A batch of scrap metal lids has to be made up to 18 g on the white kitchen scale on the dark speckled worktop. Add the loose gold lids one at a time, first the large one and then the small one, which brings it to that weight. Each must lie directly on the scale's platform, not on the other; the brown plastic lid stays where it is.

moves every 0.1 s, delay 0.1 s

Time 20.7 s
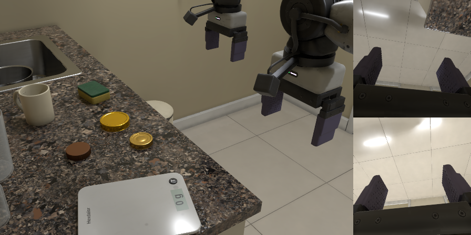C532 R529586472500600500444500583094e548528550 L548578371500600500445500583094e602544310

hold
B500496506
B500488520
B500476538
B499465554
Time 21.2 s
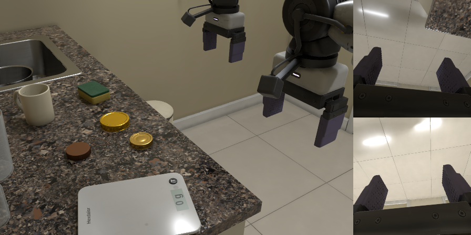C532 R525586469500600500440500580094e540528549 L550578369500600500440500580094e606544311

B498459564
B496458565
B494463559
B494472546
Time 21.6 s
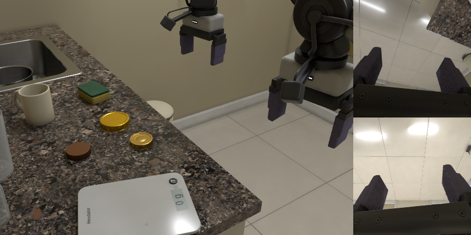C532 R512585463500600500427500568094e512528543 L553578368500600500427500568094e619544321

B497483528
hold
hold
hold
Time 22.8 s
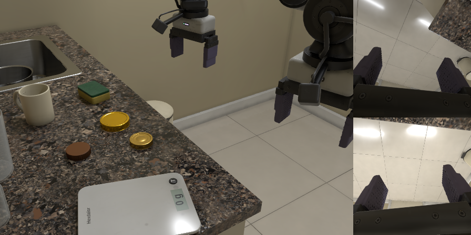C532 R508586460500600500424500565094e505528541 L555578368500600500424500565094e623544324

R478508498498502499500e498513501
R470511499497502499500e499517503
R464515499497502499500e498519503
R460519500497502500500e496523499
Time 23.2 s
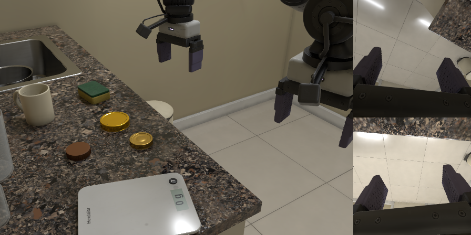C532 R496590459502600496426504567094e505535542 L555578368500600500424500565094e623544324

R458523501498502500500e494524496
R457526502e493523495
R458529504500500500500e492521492
R460529504501499501500
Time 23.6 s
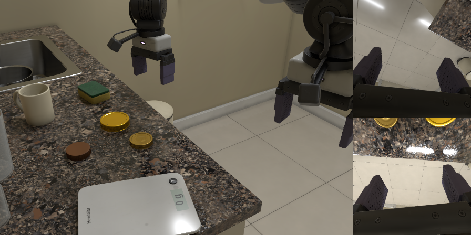C532 R479600460503600494427506568094e502544540 L555578368500600500424500565094e623544324

R463529504502498501500
R467526504503498502500e491518489
R472522504503498502500e492512489
R476517504503498502500e492506490
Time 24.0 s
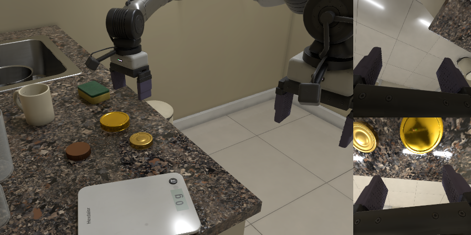C532 R465611461501600497425503566094e499551535 L555578368500600500424500565094e623543324

R482513503503498501500e493504491
R489508502502498501500
hold
hold
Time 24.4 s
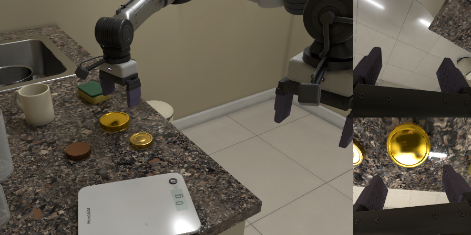C532 R460615462500600500424500564094e497552533 L555578368500600500424500565094e623544324

hold
hold
R498502498
R496506495
R492511489
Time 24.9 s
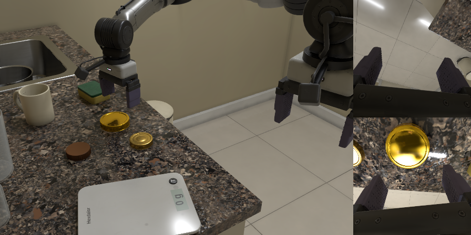C532 R459616461500600500424500565094e497553532 L555578368500600500424500565094e623544324

R490515485
R490518487
R493519491
R496520495
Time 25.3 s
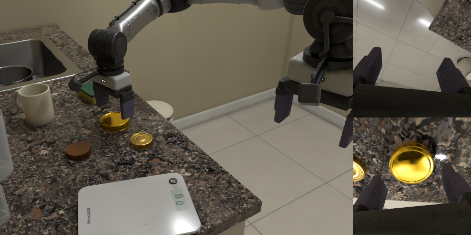C532 R456623456500600500424500565094e494558526 L555578368500600500424500565094e623544324

R498519498
R499515499
R500511500
R500506500
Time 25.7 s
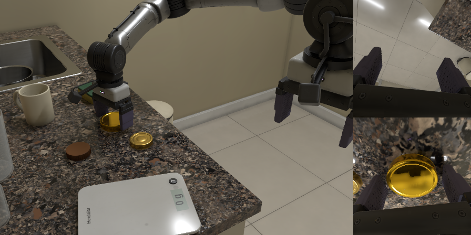C532 R456629455500600500424500565094e494561524 L555578368500600500424500565094e623544324

R500503500
R500501500
R500501500500501500482
R500500500
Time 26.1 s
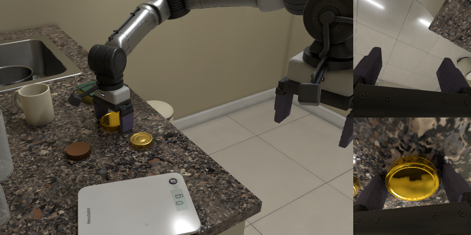C532 R456630455500600500424500565094e494561524 L555578368500600500424500565094e623544324

hold
hold
hold
hold
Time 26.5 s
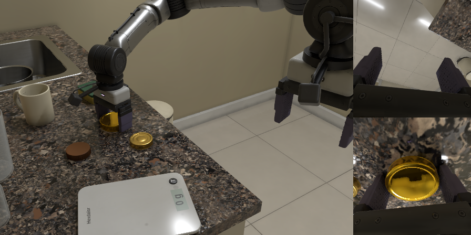C532 R456630455500600500424500565084e494561524 L555578368500600500424500565094e623544324

R500499500
R500495500500500500490
R500488500
R500479500
R500473500
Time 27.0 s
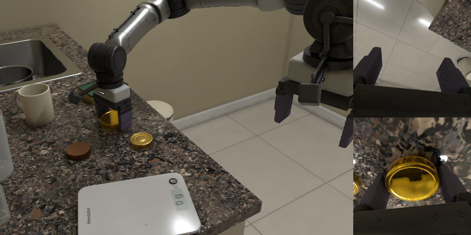C532 R456627455500600500424500565084e494560525 L555578368500600500424500565094e623544324

R500476501
R500483500
R500492500
hold
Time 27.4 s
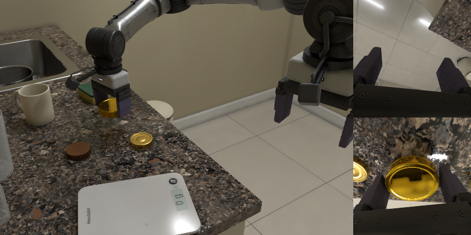C532 R456618455500600500424500565084e494557526 L555578368500600500424500565094e623544324

R500500500
hold
R500500499
R501498494
R502495487
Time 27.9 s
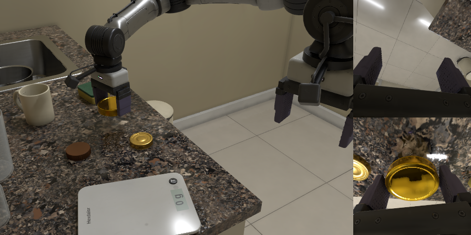C532 R456618455500600500424500565084e494558525 L555578368500600500424500565094e623544324

R504491473
R506488460e488507472
R508490449
R509493445
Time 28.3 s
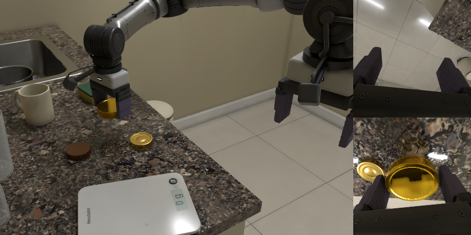C532 R458614443500600500424500565084e490561515 L555578368500600500424500565094e623544324

R510498443500499500500
R510499443
R510500443
R509500443
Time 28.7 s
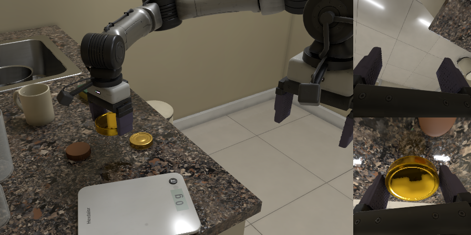C532 R462613420500600500424500565084e486567495 L555578368500600500424500565094e623544324

R509500443
R509500443
R510500443e502500445
R510500443e505498444
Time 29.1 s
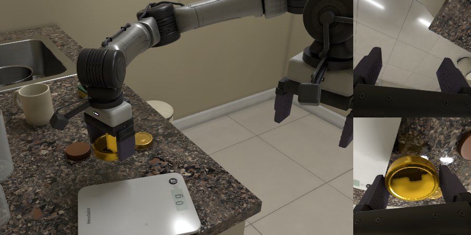C532 R467613397500600500424500565084e487569473 L555578368500600500424500565094e623544324

R509499443
R509500444
R509505448
R508511455
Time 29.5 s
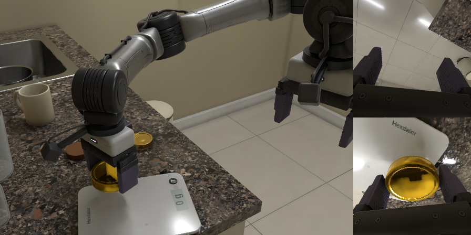C532 R471613373500600500424500565084e492569450 L555578368500600500424500565094e623544324

R505522473
R502529489
R499527500
R499518501
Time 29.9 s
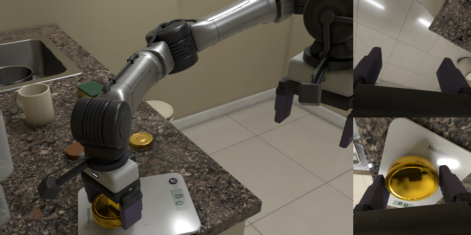C532 R473622363500600500424500564084e497573441 L555578368500600500424500565094e623544324

R500508500
R500504500500500500510
hold
hold
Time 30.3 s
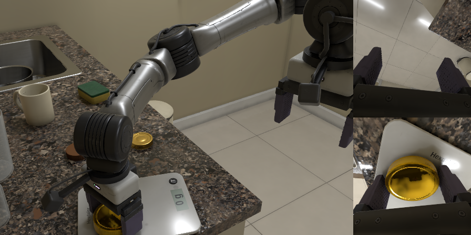C532 R473626364500600500424500565084e498574441 L555578368500600500424500565094e623544324

hold
hold
hold
R500494500
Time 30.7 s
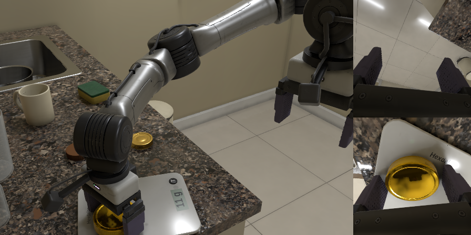C532 R473626364500600500424500565094e498574441 L555578368500600500424500565094e623544324

R500485501500500500486
R501473506
R502467515
R504475533e482491538
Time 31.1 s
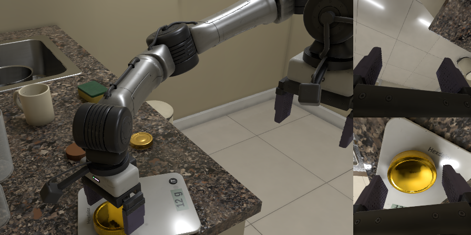C532 R473618365500600500424500565094e495571445 L555578368500600500424500565094e623544324

R506489549
R507500558
R508502559
R508502558
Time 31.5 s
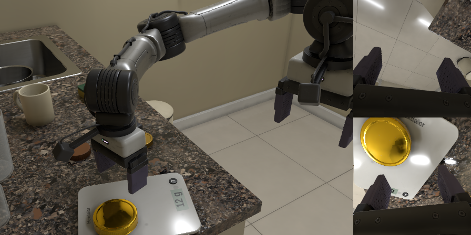C532 R475613385499600500424500565080e488571468 L555578368500600500424500565094e623544324

R508502558
R508503559
R507503559
R507503559
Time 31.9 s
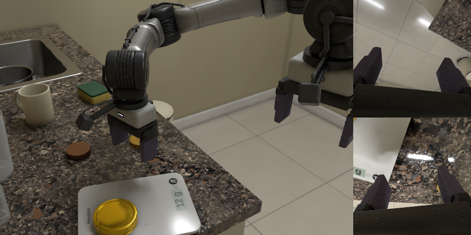C532 R478614408499600500424500565080e487569493 L555578368500600500424500565094e623544324

R507502558e508484557
R507502554e510482552
R506501548e511481545
R505501536
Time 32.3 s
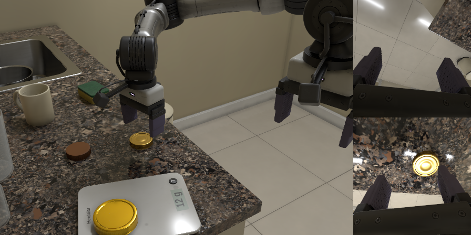C532 R480615431500600500424500565080e490563514 L555578368500600500424500565094e623544324

R503501523
R502501510
R501500503
hold
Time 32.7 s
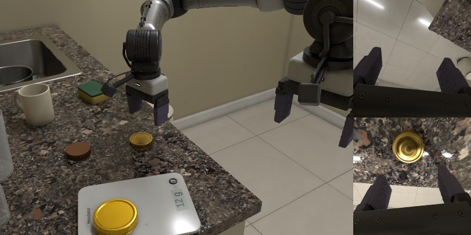C532 R481615439500600500424500565080e492560520 L555578368500600500424500565094e623544324

hold
R498502497
R495506494
R492511489
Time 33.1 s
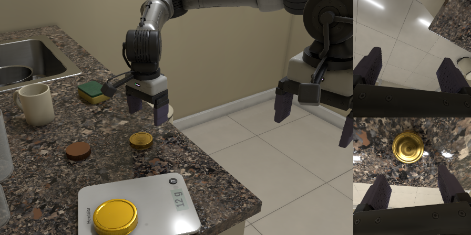C532 R480616438500600500424500565080e491561519 L555578368500600500424500565094e623544324

R489515487
R490518487
R492519490
R496519495
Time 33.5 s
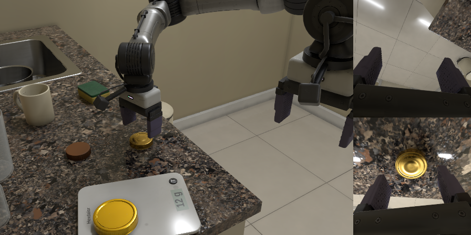C532 R477623433500600500424500565080e490565513 L555578368500600500424500565094e623544324

R498519499
R500516500
R500511500
R500506500
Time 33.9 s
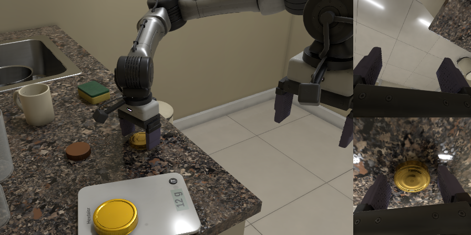C532 R476629433500600500424500565080e490568512 L555578368500600500424500565094e623544324

R500503500
R500501500
hold
R500500500500500500471
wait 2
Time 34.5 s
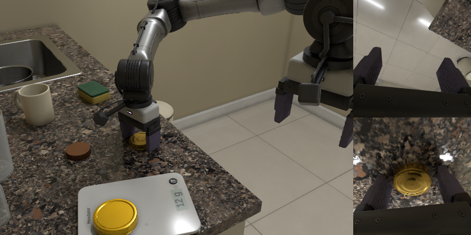C532 R476630433500600500424500565080e490568512 L555578368500600500424500565094e623544324

hold
hold
hold
hold
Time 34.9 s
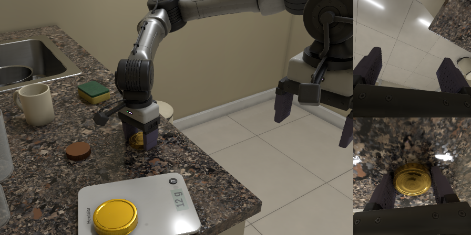C532 R476630433500600500424500565060e490568512 L555578368500600500424500565094e623544324

hold
R500499500
R500495500
R500489500
R499479500
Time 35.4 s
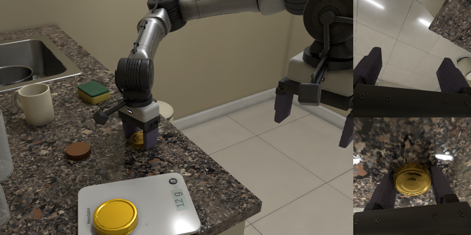C532 R476628433500600500424500565060e490567512 L555578368500600500424500565094e623544324

R499473500
R500476500
R500483500
R501492500
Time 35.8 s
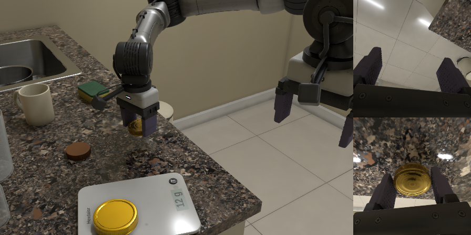C532 R476619433500600500424500565060e490564513 L555578368500600500424500565094e623544324

hold
R500500500
hold
R500500499
R501498495
R501496488
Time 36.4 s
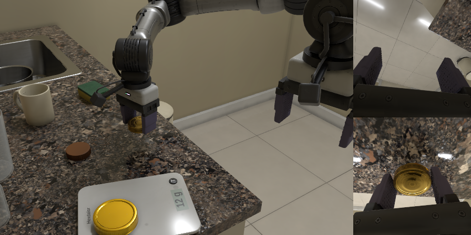C532 R476618433500600500424500565060e490564513 L555578368500600500424500565094e623544324

R502492476
R503489465
R505489455
R505492450
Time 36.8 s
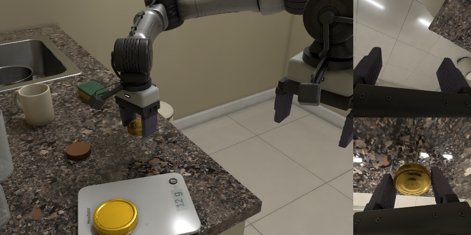C532 R477614422500600500424500565060e487568501 L555578368500600500424500565094e623544324

R506496448e494506448
R506499447
R506500447
R506502448
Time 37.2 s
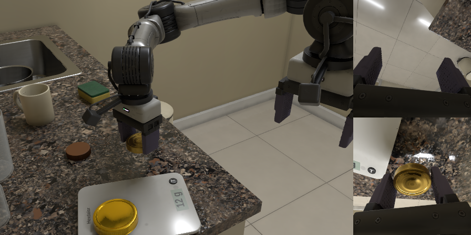C532 R480613401500600500424500565060e486570479 L555578368500600500424500565094e623544324

R505507455
R504515465500500501500
R502523480
R501527493
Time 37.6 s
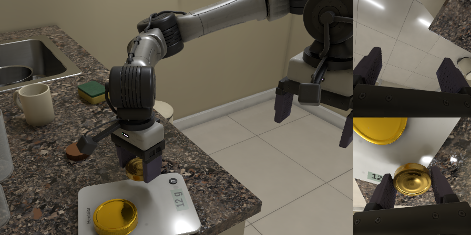C532 R483617384500600501424499565060e489574464 L555578368500600500424500565094e623544324

R500523500
R499515501
R499507500
R500504500500500500515
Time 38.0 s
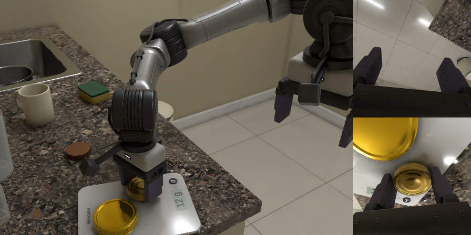C532 R482625383500600500424499565060e490577464 L555578368500600500424500565094e623544324

hold
hold
hold
hold
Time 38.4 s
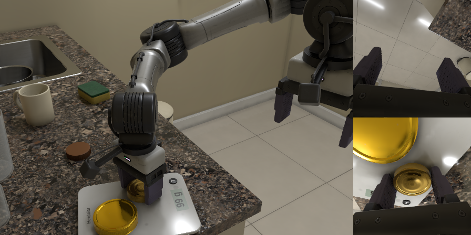C532 R483626383500600500424499565069e491577464 L555578368500600500424500565094e623544324

hold
hold
hold
R500494500
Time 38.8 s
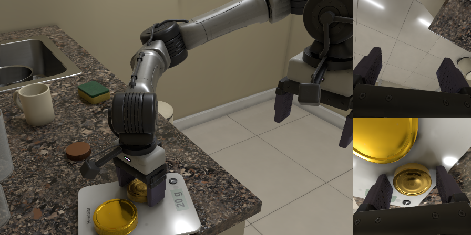C532 R483626383500600500424499565075e491577464 L555578368500600500424500565094e623544324

R500486500
R501472501
R505463502500500500519
R516457506e493481507
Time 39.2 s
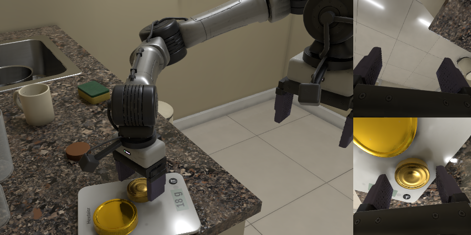C532 R483618383500600500424499565075e489573465 L555578368500600500424500565094e623544324

R527460511
R533464513
R532471513
R525479509
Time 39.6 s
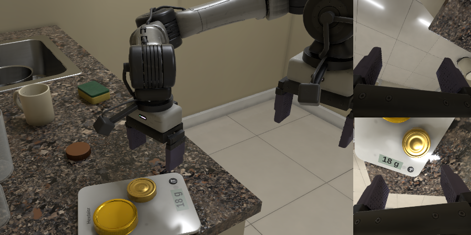C532 R494602388499600500424499565094e487568469 L555578368500600500424500565094e623544324

R516488506
R508495503
hold
hold
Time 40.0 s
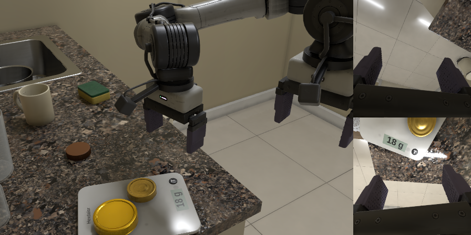C532 R499598390499600500424499565094e487567469 L555578368500600500424500565094e623544324

hold
hold
R500500500
hold
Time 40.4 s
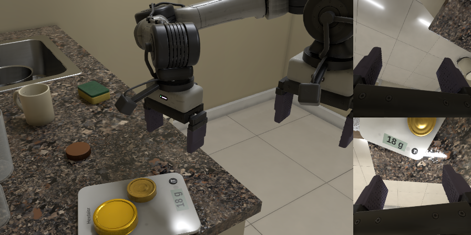C532 R499598390499600500424499565094e487567469 L555578368500600500424500565094e623544324

hold
hold
hold
hold
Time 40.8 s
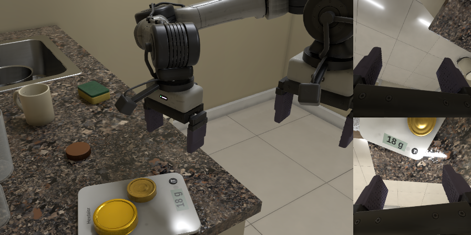C532 R499598390500600500424499565094e487567469 L555578368500600500424500565094e623544324

done
